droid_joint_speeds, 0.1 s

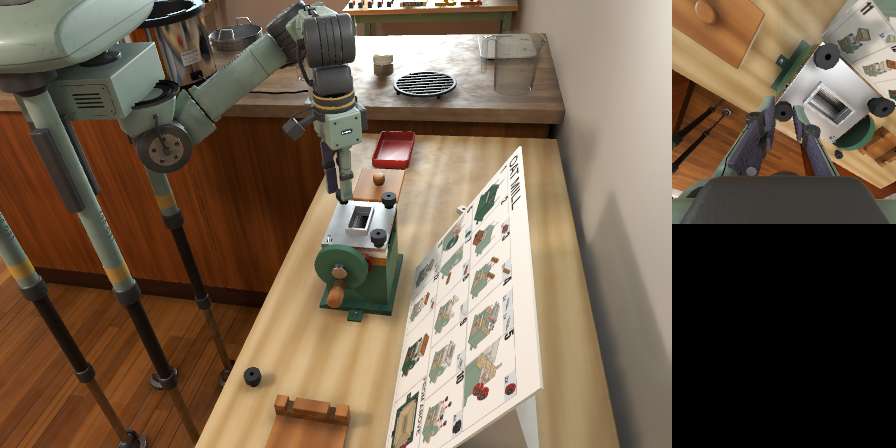R joints -34 115 72 103 -119 -100 -104, 631 -179 174, 0 0 -100, 48 -88 0, 23. Torso joints 618. Base. Camera 750 -908 645, -15 79 -60, 99 12 -9

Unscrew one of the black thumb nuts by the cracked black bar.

[-0.02, 0.01, -0.01, 0.02, -0.01, 0.00, -2.19, 0.88, 0.000, 0.000, 0.000, 0.00]
